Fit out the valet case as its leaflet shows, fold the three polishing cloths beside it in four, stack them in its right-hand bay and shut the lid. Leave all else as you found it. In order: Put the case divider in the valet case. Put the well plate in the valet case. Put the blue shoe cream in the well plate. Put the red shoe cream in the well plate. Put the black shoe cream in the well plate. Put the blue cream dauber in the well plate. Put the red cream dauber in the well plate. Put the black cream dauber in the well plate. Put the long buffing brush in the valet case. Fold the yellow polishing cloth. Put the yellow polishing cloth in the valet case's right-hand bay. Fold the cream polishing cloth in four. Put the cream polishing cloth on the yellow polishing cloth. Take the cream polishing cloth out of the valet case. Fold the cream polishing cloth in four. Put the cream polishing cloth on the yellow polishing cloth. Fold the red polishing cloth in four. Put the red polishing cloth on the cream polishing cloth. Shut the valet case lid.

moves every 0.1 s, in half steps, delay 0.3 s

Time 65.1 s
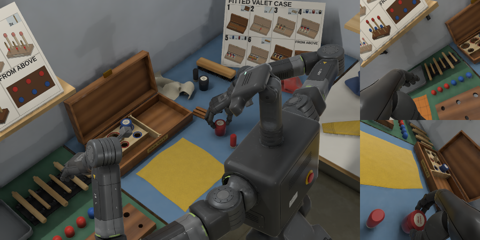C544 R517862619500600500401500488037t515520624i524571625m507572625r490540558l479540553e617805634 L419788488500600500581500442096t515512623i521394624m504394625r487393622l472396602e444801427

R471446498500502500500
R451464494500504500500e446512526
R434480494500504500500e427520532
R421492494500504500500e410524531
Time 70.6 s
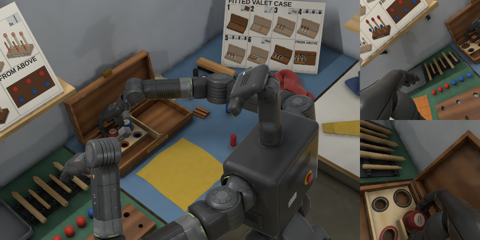C544 R414862611500600499400500508037t514520624i524572626m506572625r490543556l478542550e517816616 L419788488500600500581500442096t515512623i521394624m504394625r487393622l472396602e443801427

Rt499500500i500499500m500499500
Rt500499500i500501500m500501500
Rt500499500i500502500m500502500
Rt500499500i500503500m500503500
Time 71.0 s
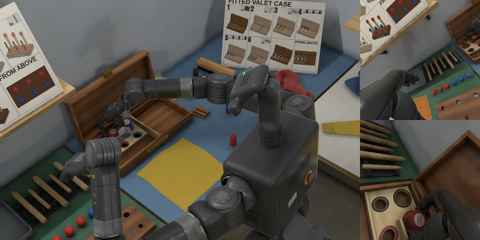C544 R414862611500600499400500508038t515519624i523572625m506573625r490543556l478542550e517817616 L419788488500600500581500442096t515512623i521394624m504394625r487393622l472396602e443801427

Rt500498500i500503500m500503500
Rt500494500i500507500m500506500r500499504l500499503
Rt501495500r500499503
Rt501497500r500498507l501498506
Rr500499504l501499503
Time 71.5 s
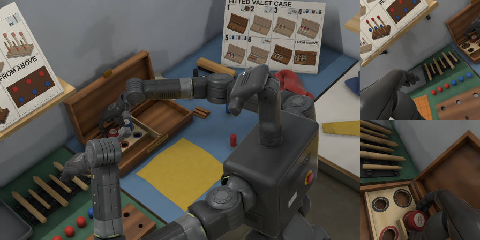C544 R414862611500600499400500508044t514517624i524575626m506576626r490543556l478542551e517817616 L419788488500600500581500442096t515512623i521394624m504394625r487393622l472396602e443801427

Rm500502500
Rm500503500r500500502l500500502
hold
Rt501498500m500503500r500500502
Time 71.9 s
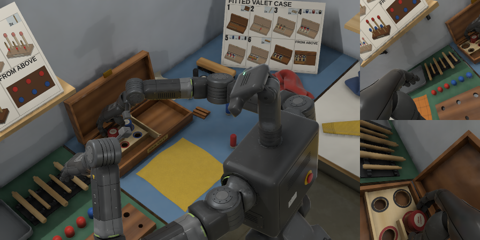C544 R414862611500600499400500508052t514514624i524581626m506580625r490541563l478540556e517817616 L419788488500600500581500442096t515512623i521394624m504394625r487393622l472396602e443801427

Rr500500502l500500502
hold
Rt502498500
R503496500t502496500i500502500m500502500
R503484500
R504468501m500501500
R506450502m500499500l501499500
R514442508t499501500
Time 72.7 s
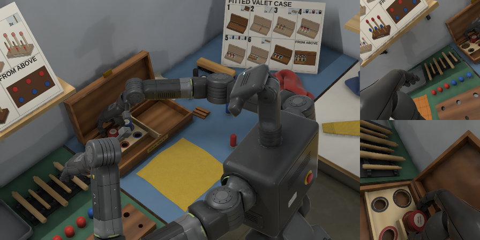C544 R414862611500600499400500508054t515513624i524581626m506583625r490541565l478540559e517816616 L419788488500600500581500442096t515512623i521394624m504394625r487393622l472396602e443801427

R535452517
R556468529
R573484537e564500555
R579490542e571500556
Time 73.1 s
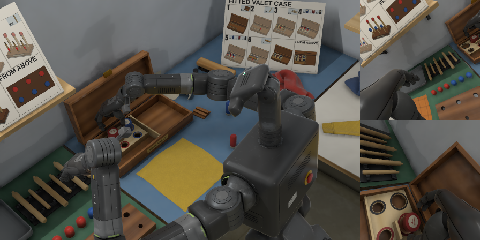C544 R415853611500600499400500508058t516510624i524582626m506583625r490541566l479539559e518813617 L419788488500600500581500442096t515512623i521394624m504394625r487393622l472396602e443801427

R583492543
R583494540
R580494540
R582494541
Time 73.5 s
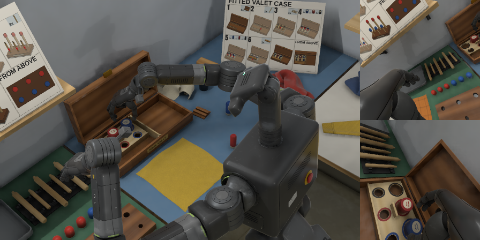C544 R428849618499600499400499508057t515511624i524582626m506583625r490541566l479539559e530812628 L419788488500600500581500442096t515512623i521394624m504394625r487393622l472396602e443801427

R581494543
R579494545
R577496551
R572498554e570492517
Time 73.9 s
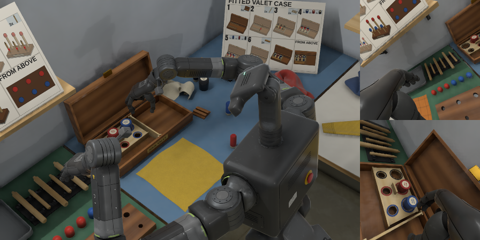C544 R445848627499600499400499508057t515511624i524582626m506583625r490541566l479539559e546814637 L419788488500600500581500442096t515512623i521394624m504394625r487393622l472396602e444801427

R566500562500502500500
R562502567
R558504569500502500500
R558504571
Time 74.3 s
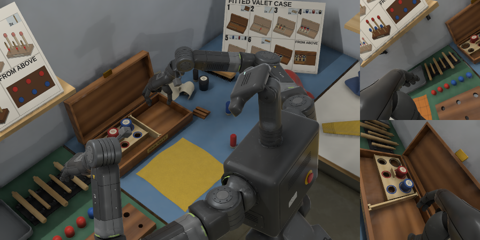C544 R461848637500600499400500508057t515511624i524582626m506583625r490541566l479539559e562814642 L419788488500600500581500442096t515512623i521394624m504394625r487393622l472396602e444801427

R558502569500502500500
R560502570
R560502570501502498500
R560504570501504498500
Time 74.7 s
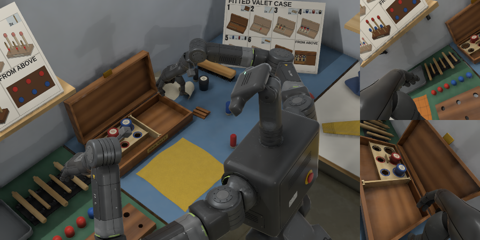C544 R473849651499600499400499510057t515511624i524582626m506583625r490541566l479539559e574813643 L419788488500600500581500442096t515512623i521394624m504394625r487393622l472396602e444801427

R559504567e536490500
R559502567500502500500
R558500569
R558504566500502500500
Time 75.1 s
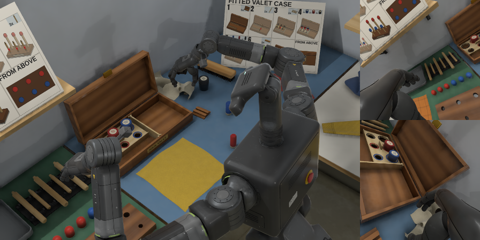C544 R485850666500600500401500512057t515511624i524582626m506583625r490541566l479539559e582813643 L419788488500600500581500442096t515512623i521394624m504394625r487393622l472396602e444801427

R553512559
R544522550
R527540531
R513552516
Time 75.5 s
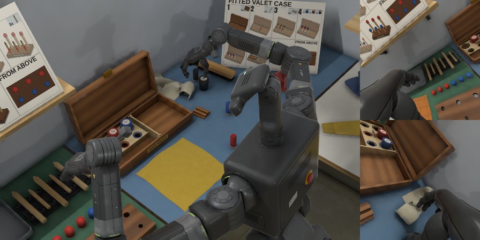C544 R497851680500600500401500513057t515511624i524582626m506583625r490541566l479539559e588812643 L419788488500600500581500442096t515512623i521394624m504394625r487393622l472396602e443801427

R503550502
R501538498
R501518498
hold
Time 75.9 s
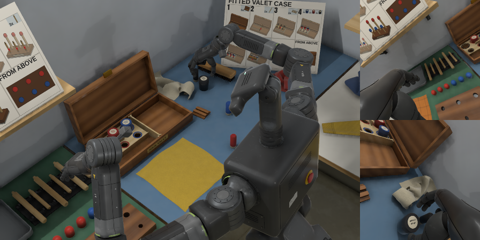C544 R503859688500600499401500513057t515511624i524582626m506583625r490541566l479539559e590814642 L419788489500600500581500442096t515512623i521394624m504394625r487393622l472396602e443801427

hold
hold
hold
hold
R500498497
